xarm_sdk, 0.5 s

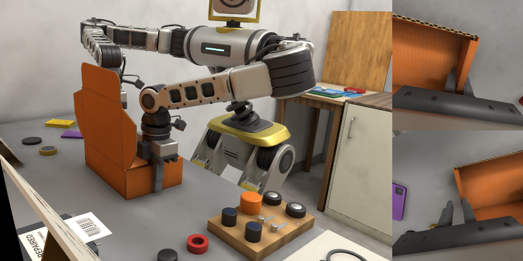R 386 -128 85, 1 1 -100, 7 100 1, 22. L 408 114 19, 1 0 -100, 8 100 0, 10. Base. Camera 850 695 391, -67 -68 -30, -73 69 5
right.set_servo_cartesian([386.0, -127.9, 85.3, 179.4, 0.4, 175.7])
right.set_gripper_position(168)
left.set_servo_cartesian([408.1, 114.2, 19.4, 179.8, 0.3, 175.5])
left.set_gripper_position(74)
base.move(0.0, 0.0, 0.0)

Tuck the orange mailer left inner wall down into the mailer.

right.set_servo_cartesian([385.9, -129.2, 78.1, 180.0, 0.1, 175.5])
left.set_servo_cartesian([408.2, 113.5, 68.0, 179.8, 0.3, 175.1])
left.set_gripper_position(167)
